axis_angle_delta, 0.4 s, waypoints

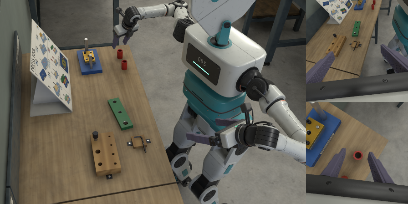R 187 -601 98, 4 -43 -90, -100 -8 -1, 62. L 361 278 320, 9 -82 -57, -100 -5 -8, 128. Base. Camera 1033 856 1220, -45 -59 -68, -83 56 6

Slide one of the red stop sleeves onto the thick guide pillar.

right position: -0.8 -0.2 -1.2; rotation: 0.18 0.10 -0.98 1.9
left position: 0.0 0.0 0.0
base: 0.0 0.0 0.0
